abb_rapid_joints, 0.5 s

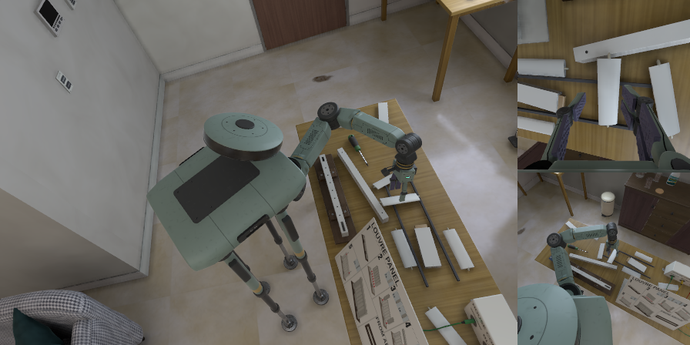R joints -23 97 81 109 66 91 120, 562 -273 891, -24 -11 -97, 45 87 -21, 59. Torso joints 614. Base. Camera -79 -699 2170, 18 59 -79, 77 -58 -26
MoveAbsJ [-23.3,97.2,80.7,109.3,66.2,90.6,120.5], vmax, fine, tool0;
g_MoveTo 59.1;
Set_torso [614.2];
Set_base [0.0,0.0,0.0];

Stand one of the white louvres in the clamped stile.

MoveAbsJ [-23.8,95.8,81.4,109.9,67.0,89.4,120.6], vmax, fine, tool0;
g_MoveTo 62.0;
Set_base [-0.3,0.1,0.0];
